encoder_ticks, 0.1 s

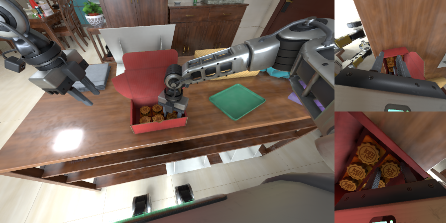R joints 95 29 -114 103 -90 68 -70, 418 -101 27, 0 0 -100, -61 -79 0, 55. L joints 91 51 -76 112 -84 92 -50, 421 168 197, 8 -18 -98, 92 -36 14, 34. Torso joints 391. Base. Head -12 50. Camera 115 -16 439, 63 -13 -77, -20 -98 0
3133,2379,755,3217,1023,2825,1257,55,3079,2627,1186,3318,1098,3099,1479,34,391,0,0,2048,1916,2620

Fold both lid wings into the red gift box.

3151,2385,767,3226,1040,2842,1254,63,3079,2627,1187,3319,1098,3099,1479,34,391,0,0,2048,1917,2620
